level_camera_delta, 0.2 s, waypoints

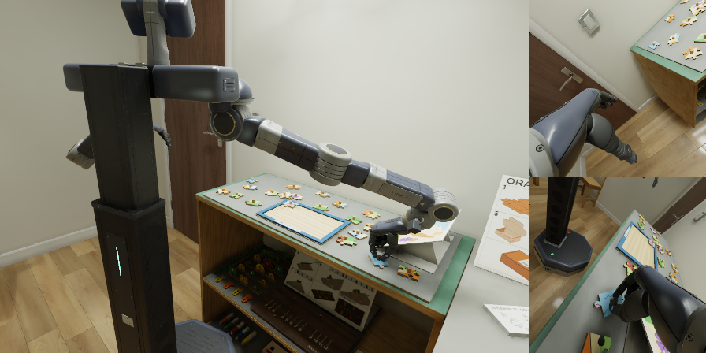R 362 485 729, -3 100 3, -74 -4 67, 1, tips 15 34 124, 16 56 125, 6 44 73, -10 40 65, -22 39 59. L -517 325 1364, 3 100 2, -76 4 -64, 96, tips 15 12 123, 21 -106 124, 4 -106 125, -13 -107 122, -28 -104 102. Base. Camera 518, 1 32 95, 100 -4 0

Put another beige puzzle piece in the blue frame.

R500495500500500500499t502517494i503485494m500500497r500500497l501500498 L500500500500500500500
